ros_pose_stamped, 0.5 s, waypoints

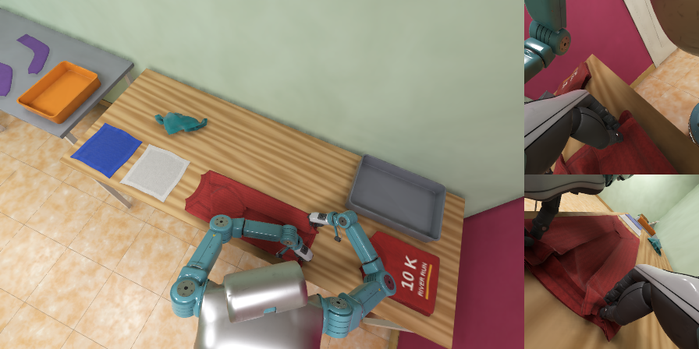R 479 -239 23, 0 0 -100, 31 95 0, 2, tips 14 33 125, 21 50 126, 1 51 125. L 309 -186 23, 0 0 -100, 31 95 0, 2, tips 14 -35 125, 20 -52 126, 6 -53 125. Base. Camera 84 74 1296, 44 -2 -90, 12 -99 8
right_pose: {position: {x: 0.4787, y: -0.2387, z: 0.0231}, orientation: {x: -0.156, y: -0.988, z: 0.002, w: 0.001}}
right_gripper: {position: 0.0025}
right_thumb: {thumb_x: 0.0139, thumb_y: 0.0332, thumb_z: 0.1251}
right_index: {index_x: 0.0210, index_y: 0.0503, index_z: 0.1256}
right_middle: {middle_x: 0.0015, middle_y: 0.0509, middle_z: 0.1253}
left_pose: {position: {x: 0.3091, y: -0.1857, z: 0.0227}, orientation: {x: -0.155, y: -0.988, z: -0.001, w: 0.002}}
left_gripper: {position: 0.0020}
left_thumb: {thumb_x: 0.0144, thumb_y: -0.0353, thumb_z: 0.1251}
left_index: {index_x: 0.0204, index_y: -0.0519, index_z: 0.1261}
left_middle: {middle_x: 0.0056, middle_y: -0.0526, middle_z: 0.1247}
base: {forward: 0.0000, left: 0.0000, turn_left: 0.000}

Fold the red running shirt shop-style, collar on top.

right_pose: {position: {x: 0.4841, y: -0.2241, z: 0.0587}, orientation: {x: -0.157, y: -0.988, z: 0.006, w: 0.002}}
right_gripper: {position: 0.0000}
right_thumb: {thumb_x: 0.0185, thumb_y: 0.0656, thumb_z: 0.1111}
right_index: {index_x: 0.0188, index_y: 0.0295, index_z: 0.1156}
right_middle: {middle_x: 0.0045, middle_y: 0.0404, middle_z: 0.1195}
left_pose: {position: {x: 0.3142, y: -0.1698, z: 0.0583}, orientation: {x: -0.155, y: -0.988, z: 0.004, w: 0.004}}
left_gripper: {position: 0.0000}
left_thumb: {thumb_x: 0.0188, thumb_y: -0.0679, thumb_z: 0.1103}
left_index: {index_x: 0.0189, index_y: -0.0299, index_z: 0.1155}
left_middle: {middle_x: 0.0047, middle_y: -0.0442, middle_z: 0.1202}
base: {forward: -0.0001, left: 0.0001, turn_left: 0.000}
